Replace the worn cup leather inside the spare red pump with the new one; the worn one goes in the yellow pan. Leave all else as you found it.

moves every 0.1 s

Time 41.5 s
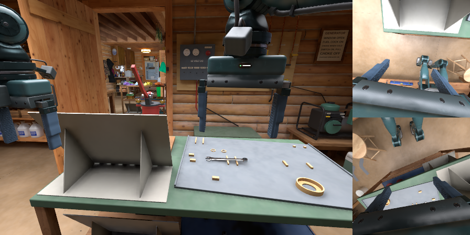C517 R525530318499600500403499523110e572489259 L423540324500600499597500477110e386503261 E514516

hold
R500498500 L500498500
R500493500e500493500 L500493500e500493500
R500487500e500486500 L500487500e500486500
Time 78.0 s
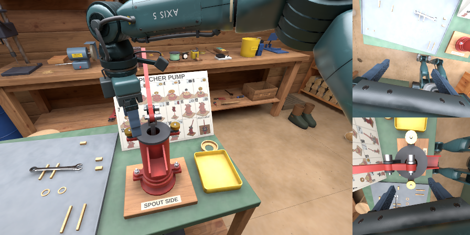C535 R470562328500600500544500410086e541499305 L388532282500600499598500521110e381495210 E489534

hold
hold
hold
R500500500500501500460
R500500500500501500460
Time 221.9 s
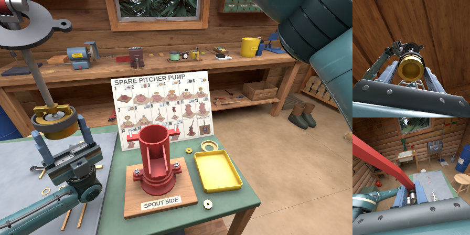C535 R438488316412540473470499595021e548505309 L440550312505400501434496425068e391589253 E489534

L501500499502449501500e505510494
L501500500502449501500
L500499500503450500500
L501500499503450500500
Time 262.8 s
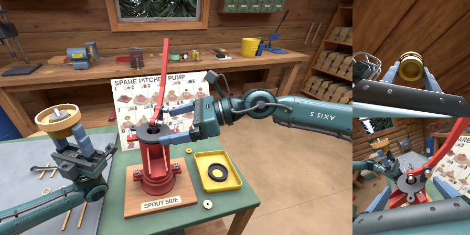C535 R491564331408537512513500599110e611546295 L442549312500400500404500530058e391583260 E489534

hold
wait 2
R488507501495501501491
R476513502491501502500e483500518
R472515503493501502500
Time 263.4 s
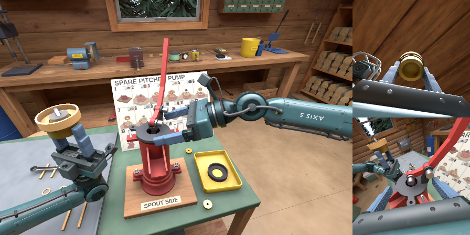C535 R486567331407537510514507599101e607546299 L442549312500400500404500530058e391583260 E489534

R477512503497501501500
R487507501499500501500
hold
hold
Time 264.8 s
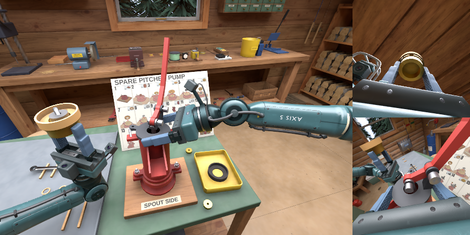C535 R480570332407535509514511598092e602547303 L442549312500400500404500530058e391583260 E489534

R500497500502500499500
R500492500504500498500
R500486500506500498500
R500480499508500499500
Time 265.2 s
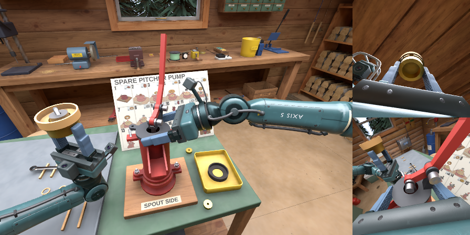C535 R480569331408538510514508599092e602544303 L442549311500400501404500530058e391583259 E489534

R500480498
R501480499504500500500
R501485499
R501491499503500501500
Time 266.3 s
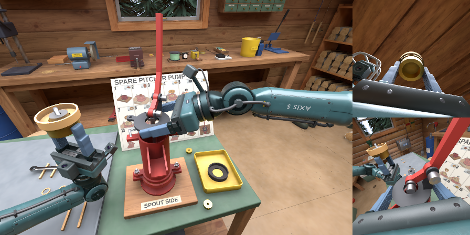C535 R480562331408538512514502599092e602540303 L442549312500400501404500530058e391583260 E489534

hold
hold
R501497499
hold
R501495499
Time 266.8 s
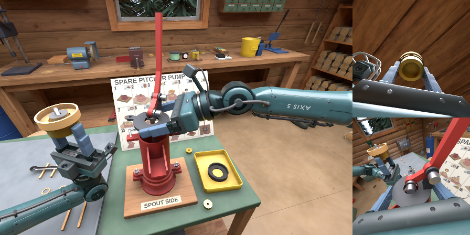C535 R479562331408538512514502599092e602540303 L442549312500400501404500530058e391583260 E489534

R501485499501499500500
R501473498501497501500
R501463498501494501500
R501458498501492501500
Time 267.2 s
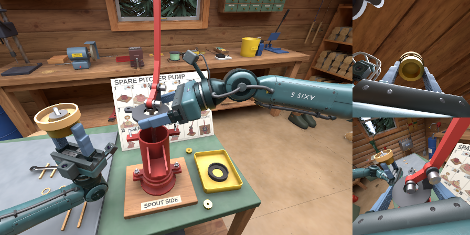C535 R480553331408538508509502600092e602539303 L442549312500400501404500530058e391583260 E489534

R501452498501490501500
R501450498501489501500
R501448498502488501500
R501448498502488502500e482484510
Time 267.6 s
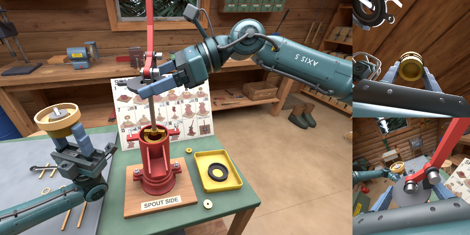C535 R480533330408538493493502600092e597536307 L442549312500400501404500530058e391583260 E489534

R501448498501488502500
R501448497501489501500
R497449496501490501500
R490449494501492501500
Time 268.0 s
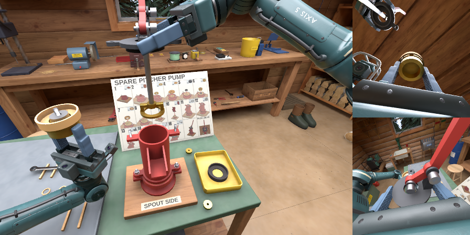C535 R479513330410538477476502597092e587528311 L442549311500400501404500530058e391583260 E489534

R483454491501494501500
R477458488502496502500
R471465486501498501500
R466471483
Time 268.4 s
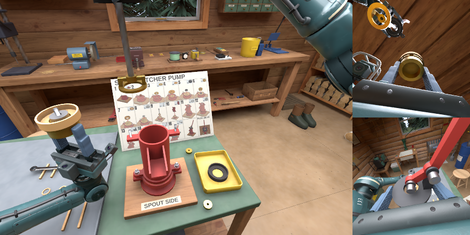C535 R470496325412538471470502595092e573518313 L442549312500400501404500530058e391583260 E489534

R459479480
R455486479e469483498
R457492480e471486497
R462496483e474490497
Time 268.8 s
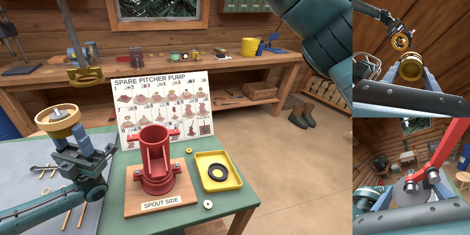C535 R454490318412538471469502595092e559511312 L442549312500400501404500530058e391583260 E489534

R470497487e478493498
R476497489e482495498
R482497492e487496498
R488497493e491497498
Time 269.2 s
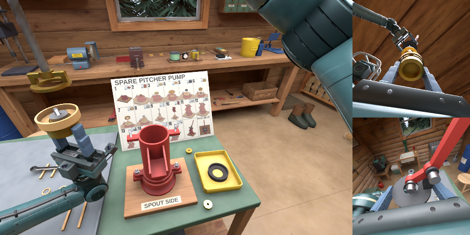C535 R441490312412538471470502595092e551508311 L442549312500400500404500530058e391583260 E489534

R494497496e496499499
hold
R502497500
hold
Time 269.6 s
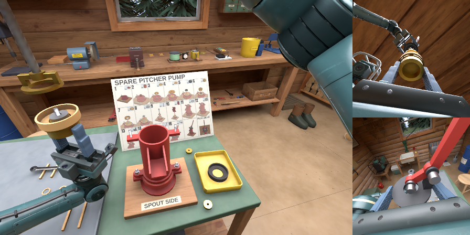C535 R438490311412537471470502595092e549508311 L442549312500400501404500530058e391583260 E489534

hold
hold
hold
hold
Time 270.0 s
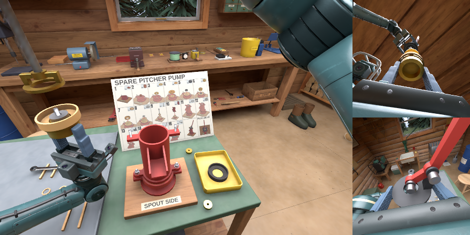C535 R438490311412537471470502595092e549508311 L442549312500400501404500530058e391583260 E489534

R501500499501500502500
R501502499
R501506499
R501508499
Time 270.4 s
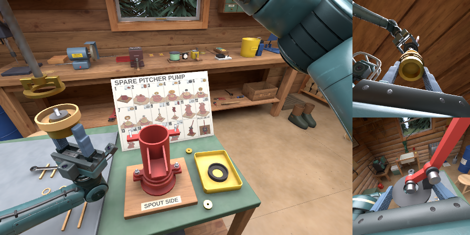C535 R438493311411537471470502595092e550509312 L442549312500400501404500530058e391583260 E489534

R501510499
R501510499
R501511498
R501512498
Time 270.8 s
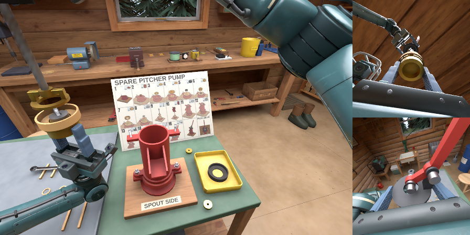C535 R438499310412537471470502595092e552512313 L442549312500400501404500530058e391583260 E489534

R501510499
R502509500
R502508499
R501507499
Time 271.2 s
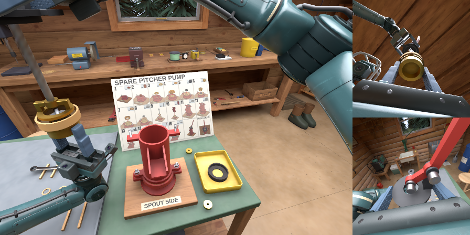C535 R438504310411536471470502595092e554515314 L442549312500400501404500530058e391583260 E489534

R501505499
R501504499
R501501499
hold
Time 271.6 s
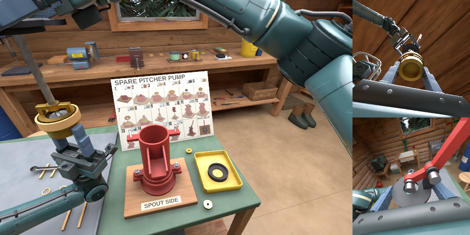C535 R438506310412537471470502595092e554517315 L442549312500400501404500530058e391583260 E489534

R501497499
hold
hold
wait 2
L501498499500478500500
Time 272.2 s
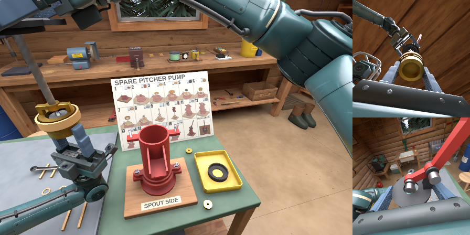C535 R438506310412537471470502595092e554517315 L442549312500400501404500530058e391583260 E489534

L501498499500456500500
L500498499500447500500
L500498499500446500500e503509494
L500498499500446501500
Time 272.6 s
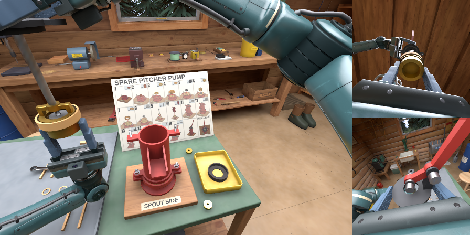C535 R438506310412537471470502595092e554517315 L442549311500400501408500460058e392588257 E489534

L501498499500447501500
L500498499500447500500
L501498499500446500500e506511493
L501498499500446500500
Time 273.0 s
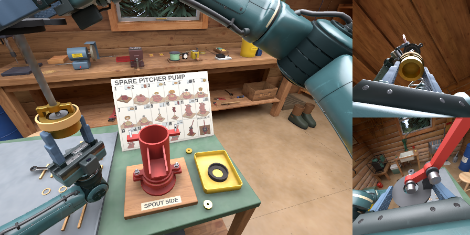C535 R438506310412537471470502595092e554517315 L442549311500400501464500407058e395593253 E489534

L501498499500446501500
L500498499500446501500e507511492
L501498500500446501500
L501498500500446500500
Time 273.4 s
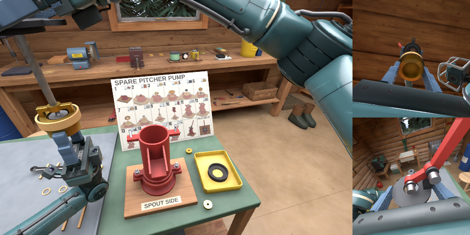C535 R438506310412537471470502595092e555517315 L442549311500400500542500409058e398598250 E489534

L501499499499447500500e510513492
R501497498 L500499499499447500500
L500498499499446500500
L500498500499446500500e514513492
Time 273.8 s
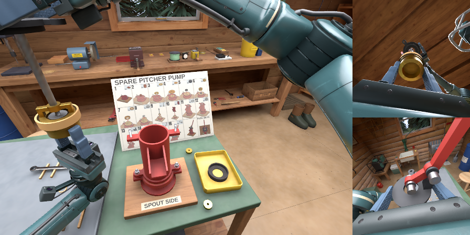C535 R438506310412537471470502595092e555516315 L442549311500400500594500467058e404604247 E489534

L501498500499446500500
L501499500499446500500
L501499499499447500500
R502497498 L500498499499447500500e519511492
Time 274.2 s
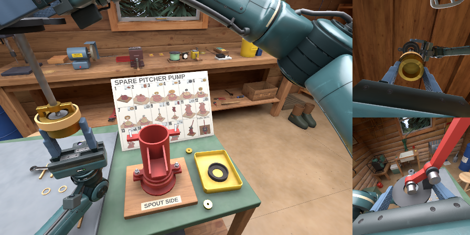C535 R438506310412537471470502595092e554516315 L442549311500400500590500544058e411610243 E489534

L500498500499446500500
L501498500499446500500
L501499500499446500500
L501498500499447500500e524509494
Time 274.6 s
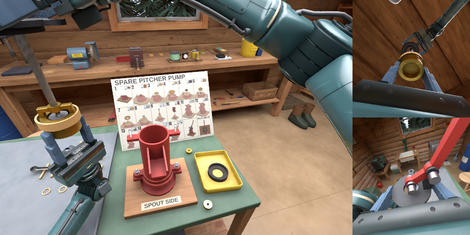C535 R438506310412537471470502595092e555517315 L442549311500400500531500595058e422614240 E489534

L500499500499450500500
L500500500499468500500
L501501500
L501501500
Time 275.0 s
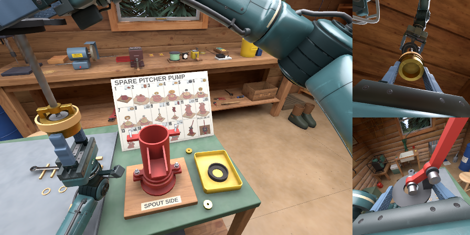C535 R438506310412537471470502595092e555517315 L442550311500400500483500599058e428616239 E489534

L501501500
hold
hold
hold
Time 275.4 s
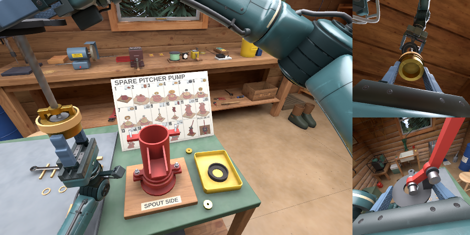C535 R438506310412537471470502595092e555517315 L442550311499400500484500599058e429616239 E489534

hold
hold
hold
hold
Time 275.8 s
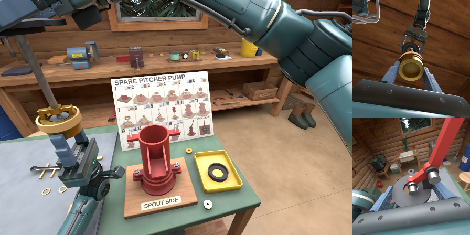C535 R438506310412537471470502595092e555517315 L442550311499400500484500599058e429616239 E489534

L500500499499499501510
L500500499499499501509
L501500500
hold
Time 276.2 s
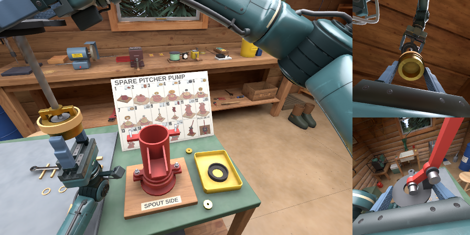C535 R438506310412537471470502595092e555516315 L442550312500400500483501599067e428617238 E489534

L501500499500512500500
L500499499500534500500
L500499499500550500500
L500499499500555500500e470489507
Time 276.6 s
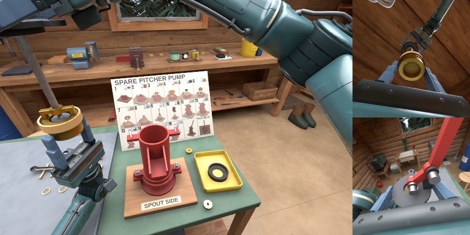C535 R438506310412537471470502595092e555516315 L442550312500400501535501594067e422615239 E489534

L501499499500555500500
L500499499500555500500
L500499499500555500500
L500499499500555500500e477486510
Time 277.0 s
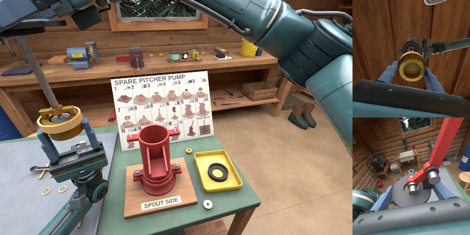C535 R438506310412537471470502595092e555516315 L442550311500400501588500548067e412610242 E489534

L501499499500555500500
L501499500500555500500
R501496499501500501500 L501499499500555500500
L501499499500555500500e484485510
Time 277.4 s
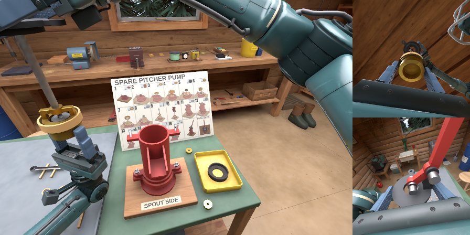C535 R438506310412537471470502595092e555516315 L442550311500400501591500459067e404604246 E489534

L500499499500555500500
L500499499500555500500
L501499499500555500500
L501499499500555500500e490485510
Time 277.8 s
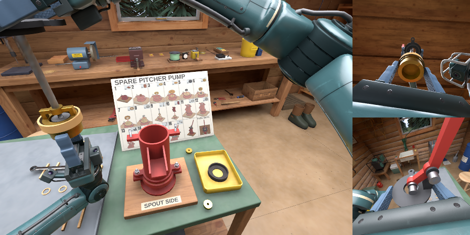C535 R438506310412537471470502595092e555516315 L442550311500400501542499409067e398598250 E489534

L500499499500555500500
L500499500500555500500
L501499500500555500500
L501499499500555500500e493487510
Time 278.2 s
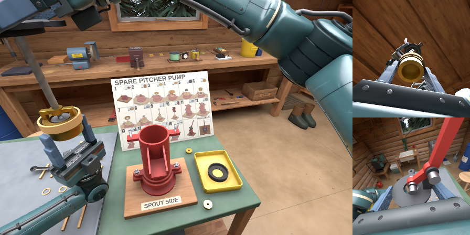C535 R438507310412537471470502595092e555516315 L442550312500400501453499412067e395593254 E489534

L501499499500555500500
R501495499 L500499499500555499500
L500499499500555499500e496488508
L501499499500555500500
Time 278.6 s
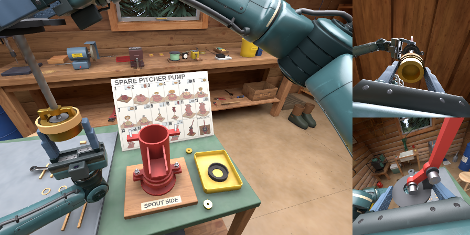C535 R438506310412537471470502595092e555516315 L442550312500400501404500474067e392587257 E489534

L501499499500555500500
L501499499500555500500e497488508
L500499499500543500500
L500499499500522500500
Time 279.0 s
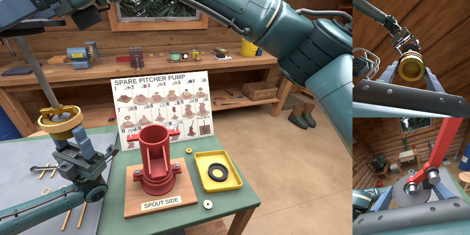C535 R438506310412537471470502595092e555516315 L442550312500400501409500540067e391583260 E489534

hold
L501500499
hold
hold
